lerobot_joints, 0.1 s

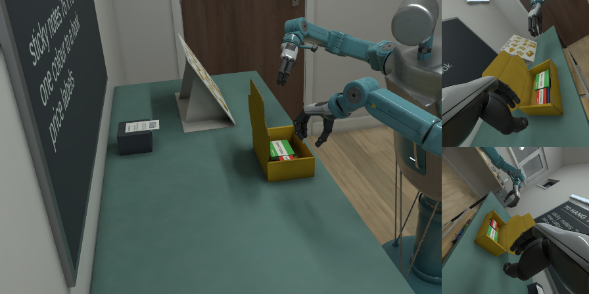R joints 88 76 -47 117 115 -58 -37, 518 -245 993, 36 22 -91, 29 90 34, 28, tips 15 26 124, 21 68 125, 4 71 125. L joints 116 63 -78 117 96 -56 5, 541 172 977, 18 -15 -97, -60 77 -23, 33, tips 15 -23 124, 21 -71 125, 4 -71 125. Torso joints 140. Base. Camera 901 1338 1582, -8 -89 -46, -99 13 -6
{"right_j1.pos": 88.0, "right_j2.pos": 76.3, "right_j3.pos": -46.9, "right_j4.pos": 116.5, "right_j5.pos": 114.6, "right_j6.pos": -57.6, "right_j7.pos": -36.6, "right_grip.pos": 30, "right_thumb_x.pos": 15.5, "right_thumb_y.pos": 25.9, "right_thumb_z.pos": 123.7, "right_index_x.pos": 20.9, "right_index_y.pos": 68.2, "right_index_z.pos": 125.1, "right_middle_x.pos": 4.4, "right_middle_y.pos": 70.6, "right_middle_z.pos": 125.4, "left_j1.pos": 115.5, "left_j2.pos": 63.2, "left_j3.pos": -78.0, "left_j4.pos": 117.4, "left_j5.pos": 95.9, "left_j6.pos": -55.7, "left_j7.pos": 4.9, "left_grip.pos": 34, "left_thumb_x.pos": 15.0, "left_thumb_y.pos": -22.9, "left_thumb_z.pos": 124.0, "left_index_x.pos": 21.0, "left_index_y.pos": -71.0, "left_index_z.pos": 125.1, "left_middle_x.pos": 4.0, "left_middle_y.pos": -70.6, "left_middle_z.pos": 124.9, "t1.pos": 139.6, "forward.pos": 0.0, "left.pos": 0.0, "turn_left.pos": 0.0}

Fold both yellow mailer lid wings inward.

{"right_j1.pos": 87.5, "right_j2.pos": 71.0, "right_j3.pos": -45.7, "right_j4.pos": 112.2, "right_j5.pos": 118.2, "right_j6.pos": -59.6, "right_j7.pos": -47.3, "right_grip.pos": 34, "right_thumb_x.pos": 14.8, "right_thumb_y.pos": 22.6, "right_thumb_z.pos": 124.5, "right_index_x.pos": 20.9, "right_index_y.pos": 70.4, "right_index_z.pos": 125.4, "right_middle_x.pos": 4.4, "right_middle_y.pos": 69.9, "right_middle_z.pos": 125.3, "left_j1.pos": 112.9, "left_j2.pos": 63.2, "left_j3.pos": -75.6, "left_j4.pos": 115.0, "left_j5.pos": 101.7, "left_j6.pos": -52.9, "left_j7.pos": -8.8, "left_grip.pos": 35, "left_thumb_x.pos": 15.2, "left_thumb_y.pos": -22.5, "left_thumb_z.pos": 124.0, "left_index_x.pos": 21.0, "left_index_y.pos": -71.2, "left_index_z.pos": 125.2, "left_middle_x.pos": 4.0, "left_middle_y.pos": -71.7, "left_middle_z.pos": 125.1, "t1.pos": 139.6, "forward.pos": 0.0, "left.pos": 0.0, "turn_left.pos": 0.0}
